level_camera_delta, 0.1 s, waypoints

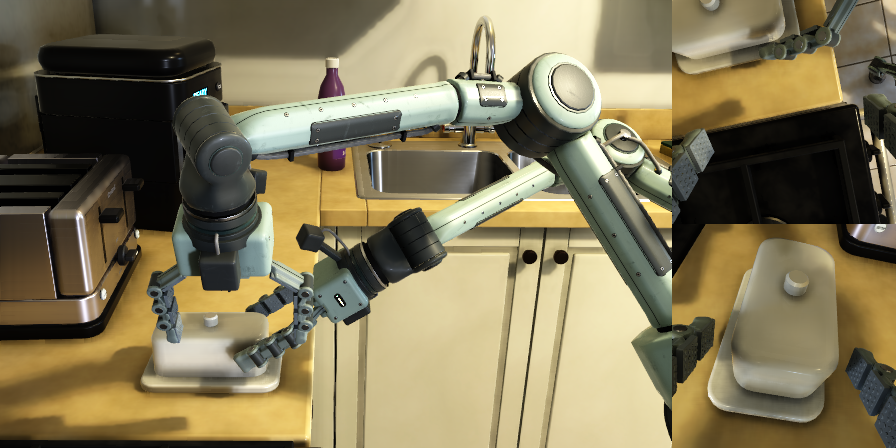R -106 445 754, -84 54 0, 0 0 100, 105. L -98 366 622, 0 94 35, 100 0 0, 116. Camera 1403, 0 36 93, 100 -1 0

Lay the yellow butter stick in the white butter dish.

R522487501500501500500 L500500500499499500500
